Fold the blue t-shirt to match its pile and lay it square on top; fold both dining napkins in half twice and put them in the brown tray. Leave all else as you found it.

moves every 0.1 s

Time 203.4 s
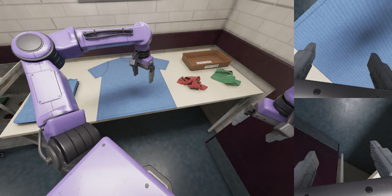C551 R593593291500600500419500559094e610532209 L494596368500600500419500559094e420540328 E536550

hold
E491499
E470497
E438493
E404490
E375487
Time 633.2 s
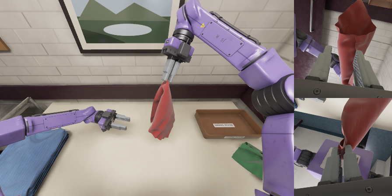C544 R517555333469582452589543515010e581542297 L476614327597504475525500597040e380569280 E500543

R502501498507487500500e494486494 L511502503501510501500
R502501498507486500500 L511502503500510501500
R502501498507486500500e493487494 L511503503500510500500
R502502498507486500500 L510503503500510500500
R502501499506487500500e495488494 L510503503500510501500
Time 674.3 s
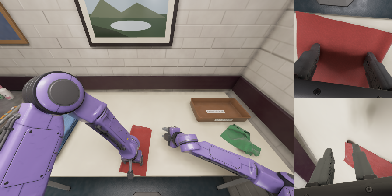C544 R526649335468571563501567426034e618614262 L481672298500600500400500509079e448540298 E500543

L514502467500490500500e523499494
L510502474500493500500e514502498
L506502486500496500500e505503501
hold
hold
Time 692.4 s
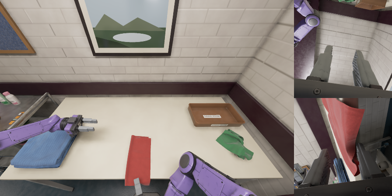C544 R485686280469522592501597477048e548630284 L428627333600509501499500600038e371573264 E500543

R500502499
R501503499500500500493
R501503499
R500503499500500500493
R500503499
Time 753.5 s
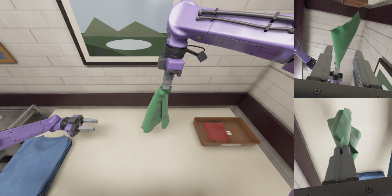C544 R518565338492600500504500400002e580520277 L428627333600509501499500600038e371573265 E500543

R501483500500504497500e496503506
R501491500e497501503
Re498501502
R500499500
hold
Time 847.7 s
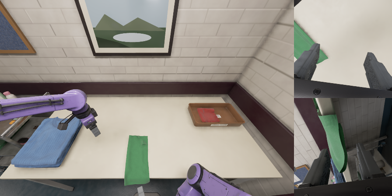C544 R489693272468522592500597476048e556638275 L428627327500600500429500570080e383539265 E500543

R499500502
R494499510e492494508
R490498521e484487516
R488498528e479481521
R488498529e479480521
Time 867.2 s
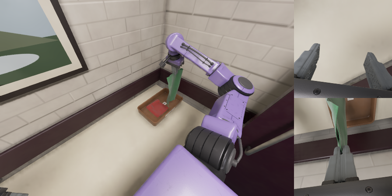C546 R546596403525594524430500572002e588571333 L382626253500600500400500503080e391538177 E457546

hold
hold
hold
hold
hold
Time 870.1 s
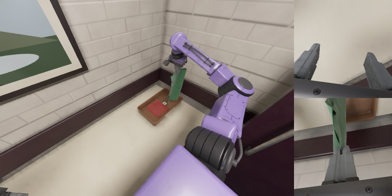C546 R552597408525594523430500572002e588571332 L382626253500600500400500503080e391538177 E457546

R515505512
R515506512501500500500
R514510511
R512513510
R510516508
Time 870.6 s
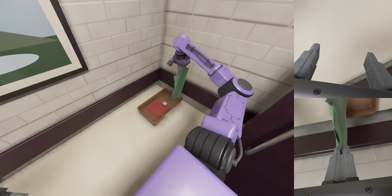C546 R558600413525594524430500572002e589573332 L382626253500600500400500503080e391538177 E457546

R508517506
R505519504
R503520502
R502520501
R501520501
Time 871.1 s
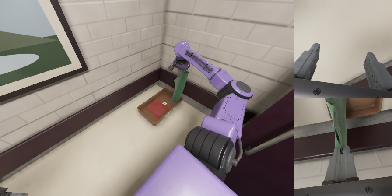C546 R561610415525594524430500572002e590576331 L382626253500600500400500503080e391538177 E457546

R499520501
R498520502
R496520503501500501500
R495519505
R492515508502500502500
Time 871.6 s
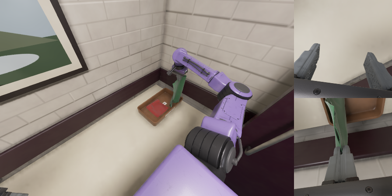C546 R560619416524594525430499572002e590577331 L382626253500600500400500503080e391538177 E457546

R489512511502500502500
R487510513503500503500
R486509514503500503500
R486509514503500503500e491491507
R487510513503500503500
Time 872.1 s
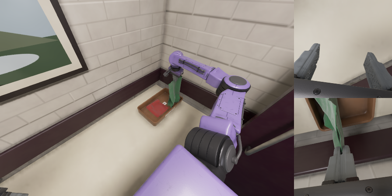C546 R555624422521594528431494572002e586571334 L382626253500600500400500503080e391538177 E457546

R487512513
R488511513503499502500
R487511513502499502500
R487511512503500503500
R488512512
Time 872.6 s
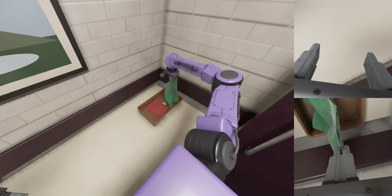C546 R549629428517593531431489571002e580567338 L382626253500600500400500503080e391538177 E457546

R489512511502500502500
R493508508
hold
R499500500501500501500
hold
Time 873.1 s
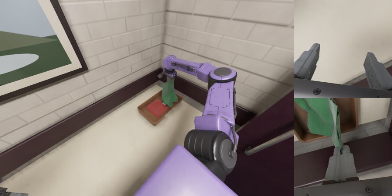C546 R546633431516593533431486571002e576566340 L382626253500600500400500503080e391538177 E457546

hold
hold
hold
hold
hold
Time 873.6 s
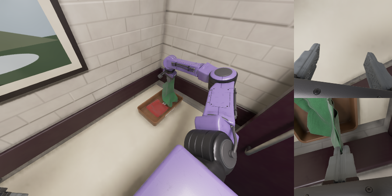C546 R546633431515593533431486571002e576566340 L382626253500600500400500503080e391538177 E457546

hold
hold
hold
hold
R502491498499500499500
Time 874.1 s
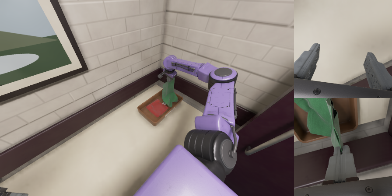C546 R546633431515593533431486571002e576566340 L382626253500600500400500503080e391538177 E457546

R504482496
R505475493498500498500
R506475492498500498500
R506475492498500498500
R507476492498500498500
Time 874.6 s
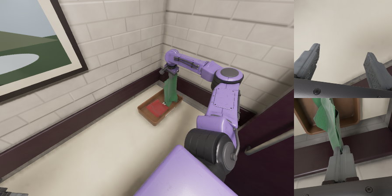C546 R548622428518593531430489571002e579565338 L382626253500600500400500503080e391538177 E457546

R507477492498500498500
R507477491498500498500
R507477491
R508477491498501499500
R509477491498501498500
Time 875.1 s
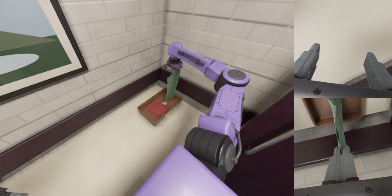C546 R552611424520594529430493572002e582565336 L382626253500600500400500503080e391538177 E457546

R509478490
R510480488499500498500
R512482486498500498500
R514486484
R516490483498500498500
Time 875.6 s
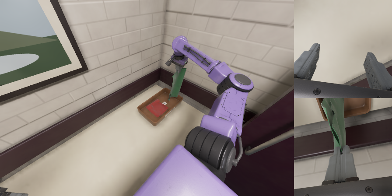C546 R556603419522594527430496572002e586568334 L382626253500600500400500503080e391538177 E457546

R517493482
R518495481498500498500
R518496481e510522491 Le500500501
R518498481e510518491
R519500481498501499500
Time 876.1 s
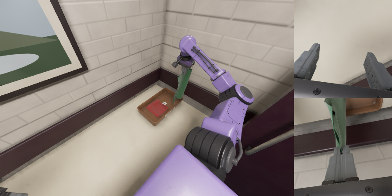C546 R564601410524594525430498571002e592579329 L382626253500600500400500503080e391538177 E457546

R518502481
R518505481499500499500
R517509483e510519485
R515514485
R512517487
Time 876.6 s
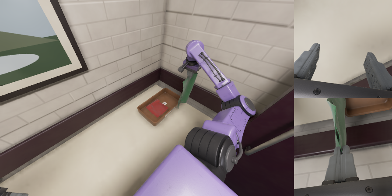C546 R573605402524594524430500571002e596588323 L382626253500600500400500503080e391538177 E457546

R508521491
R505523494
R503525497
R501524498
R501517499
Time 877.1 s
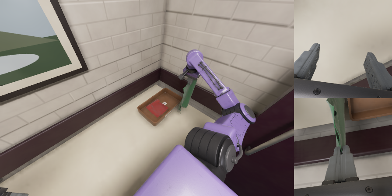C546 R575615399525594524430500571002e598595318 L382626253500600500400500503080e391538177 E457546

hold
hold
hold
hold
hold
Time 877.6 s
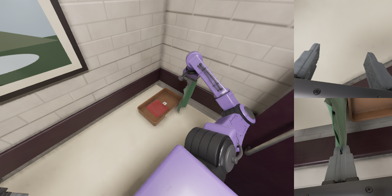C546 R575616399525594524430500571002e598597318 L382626253500600500400500503080e391538177 E457546

hold
hold
hold
hold
hold
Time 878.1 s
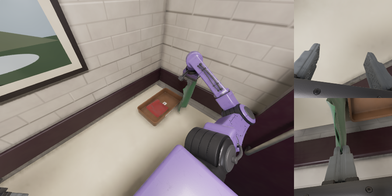C546 R575616399525594524430500571002e598596318 L382626253500600500400500503080e391538177 E457546

hold
hold
hold
hold
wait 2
R495500506
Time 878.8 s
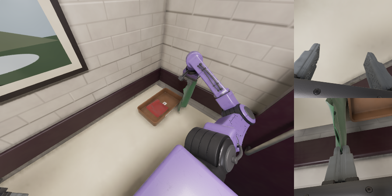C546 R575616399525594524430500571002e598596318 L382626253500600500400500503080e391538177 E457546

R489501511501500501500
R485502515
R484503515501500501500
R485503515501500501500
R485503515
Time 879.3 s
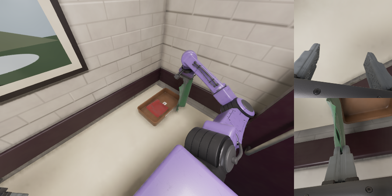C546 R569617405524594525430499572002e596591322 L382626253500600500400500503080e391538177 E457546

R486503515502500501500
R486504515502500501500
R485505515502500502500
R485505515
R485506514502500502500
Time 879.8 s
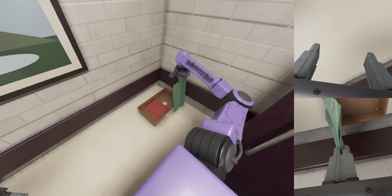C546 R563619412522594527430496572002e593583328 L382626253500600500400500503080e391538177 E457546

R486507514502500502500
R486508514502500502500
R487508514502500502500
R486509513
R487510513502500502500
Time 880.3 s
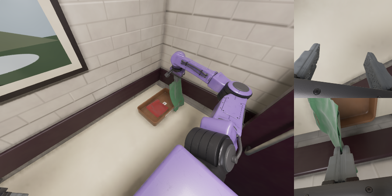C546 R557623419520594529431493572002e589576332 L382626253500600500400500503080e391538177 E457546

R487511513502500502500
R487512513502499502500
R488513512502499502500
R489514511502500502500
R490515510502500502500
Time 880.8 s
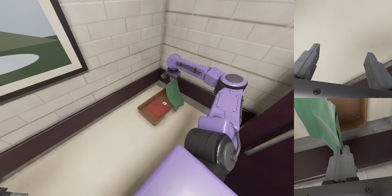C546 R550629425517593531431489571002e584570336 L382626253500600500400500503080e391538177 E457546

R490515510
R491516509502500502500
R492517508
R492518507
R493516507501500501500
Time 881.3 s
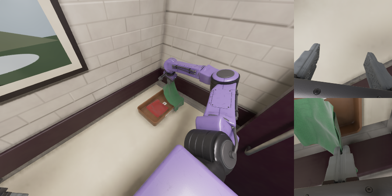C546 R546637429515593533431486571002e578567340 L382626253500600500400500503080e391538177 E457546

R495511505
R498505502501500501500
hold
hold
hold
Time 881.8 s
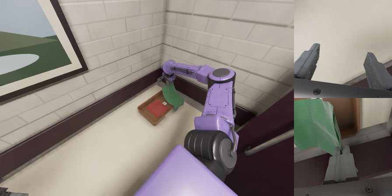C546 R545640430514593534431484571002e576567341 L382626253500600500400500503080e391538177 E457546

hold
hold
R496504502
R493508503501500501500
R491510504
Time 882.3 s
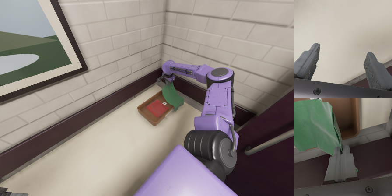C546 R544641431514593534431484571002e574566341 L382626253500600500400500503080e391538177 E457546

R491510505501500501500
R491510505501500501500
R491510505
R491509506502500501500
R490509506502500502500
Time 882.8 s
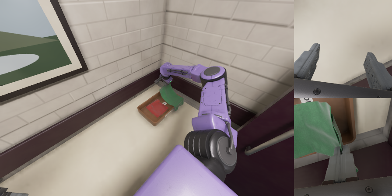C546 R540646433513592536432482571002e569566344 L382626253500600500400500503080e391538177 E457546

R490508507
R490509506
R490508507501499501500
R490508507
R490507508502500502500
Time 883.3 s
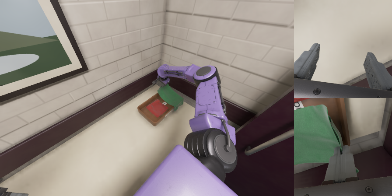C546 R535650437511592538432480570002e563567346 L382626253500600500400500503080e391538177 E457546

R490508508
R490508509
R491508509502500501500
R491507509
R492507508502500501500
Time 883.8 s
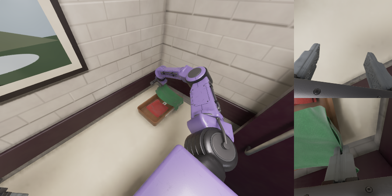C546 R531654441510591540432477570002e556570348 L382626253500600500400500503080e391538177 E457546

R495505505501500501500
hold
hold
R500499500
hold
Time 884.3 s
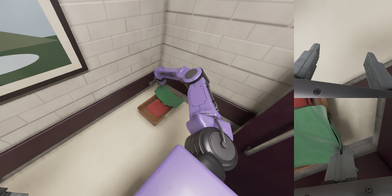C546 R529655442509591540432476569002e554571349 L382626253500600500400500503080e391538177 E457546

hold
hold
hold
hold
hold
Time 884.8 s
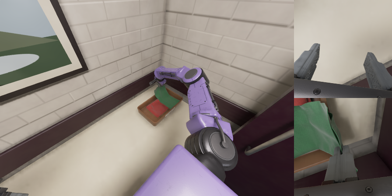C546 R529655442509591540432476570002e554571349 L382626253500600500400500503080e391538177 E457546

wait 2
R499497501
R498494502
R497492503
R497492503
R497492503
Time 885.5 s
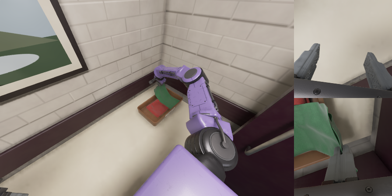C546 R528653443509591540432476570002e553571349 L382626253500600500400500503080e391538177 E457546

R498492503
R498492503
R498493503
R497493503
R497493503
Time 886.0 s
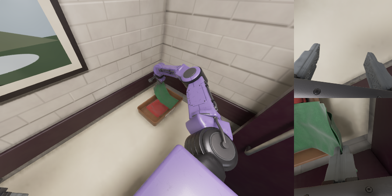C546 R527649444509591540432476569002e552570349 L382626253500600500400500503080e391538177 E457546

R498492503
R498492503
hold
hold
hold
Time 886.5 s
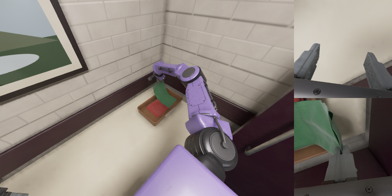C546 R526647445509591540432476570002e551570349 L382626253500600500400500503080e391538177 E457546

hold
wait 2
R501506501
R503512502
R504517502
R504518501
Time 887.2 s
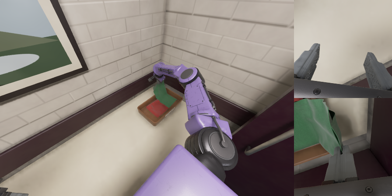C546 R527650446509591540432476570002e549572350 L382626253500600500400500503080e391538177 E457546

R506518500
R507517498
R509514496501500501500
R511512493501500502500
R513510492
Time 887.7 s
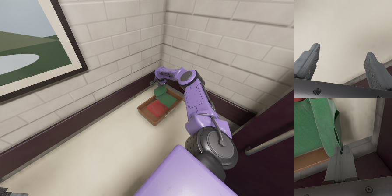C546 R530657445508591541432475569002e551574349 L382626253500600500400500503080e391538177 E457546

R513510491501500501500e520500496
R512509490501500501500e520500496
R512509490501500501500e519498495
R512509490501499501500
R512509489501499501500
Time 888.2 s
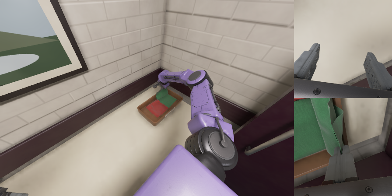C546 R536663440506590543433472569002e559574348 L382626253500600500400500503080e391538177 E457546

R511509489501499502500
R512509489501500502500
R512509489
R512509489501500501500
R511509489501499501500
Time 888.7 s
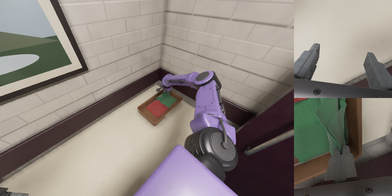C546 R541666436504590544433470568002e567573345 L382627253500600500400500503080e391538177 E457546

R511509489502499501500
R511510489
R511509489501500501500
R511509489501500502500
R512509489
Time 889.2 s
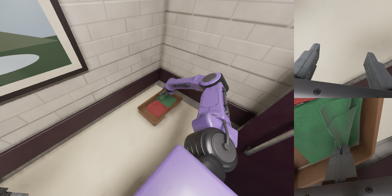C546 R547671430502589546433467567002e573574342 L382627253500600500400500503080e391538177 E457546

R511509489502499501500
R511509489502499501500
R511510489
R511510489501499502500
R511509489501499502500
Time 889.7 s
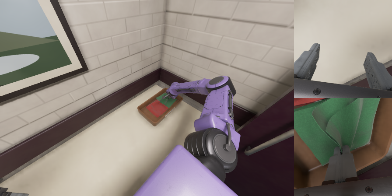C546 R552676425500588548433464565002e580576339 L382627253500600500400500503080e391538177 E457546

R511509490
R507506493501500501500
hold
R500500499
hold
